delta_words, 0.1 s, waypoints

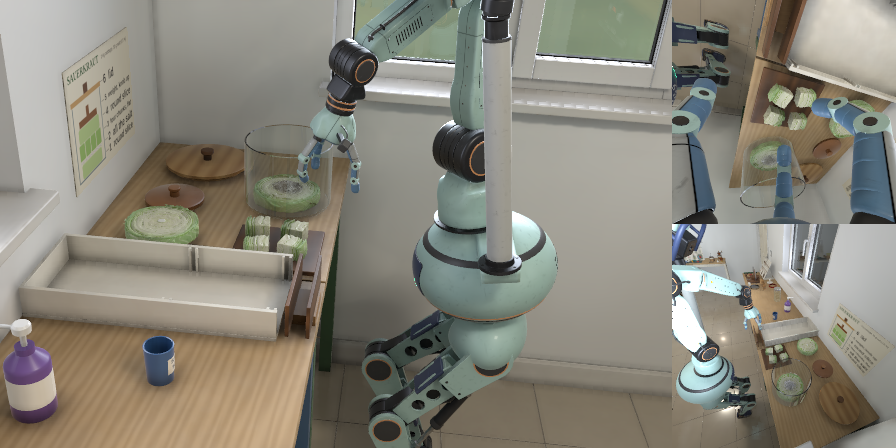R 1 671 1487, -22 97 6, -93 -23 28, 93, tips 0 -81 146, 36 21 146, -35 21 147. Base. Camera 924, 2 47 88, 100 -5 0

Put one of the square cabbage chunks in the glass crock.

R up 1 near 1 tipaway 0 close 1i501500500m500500500 B500470501
